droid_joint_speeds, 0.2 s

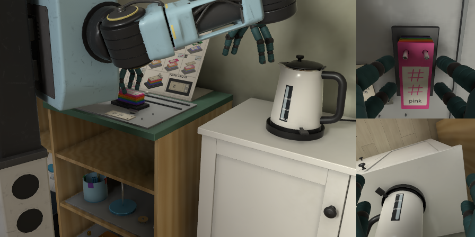R joints 111 36 -95 86 -74 98 141, 507 -161 260, 0 0 -100, 0 100 0, 112, tips 19 -66 131, 19 66 131, -19 66 131, -19 -66 131. L joints 99 73 -110 118 -94 78 57, 413 302 74, 1 0 -100, 98 21 1, 46, tips 19 31 131, 19 -31 131, -19 -31 131, -19 31 131. Torso joints 661. Base. Camera -339 -850 463, 61 71 -35, 76 -65 2

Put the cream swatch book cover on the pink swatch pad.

[0.00, 0.00, 0.00, 0.00, 0.00, 0.00, 0.00, 0.00, 0.000, 0.000, 0.000, 0.000, 0.000, 0.000, 0.000, 0.000, 0.000, 0.000, 0.000, 0.000, 0.04, 0.03, 0.03, 0.02, 0.03, 0.06, -0.01, 0.58, 0.000, 0.000, 0.000, 0.000, 0.000, 0.000, 0.000, 0.000, 0.000, 0.000, 0.000, 0.000, 0.000, 0.000, 0.000, 0.00]
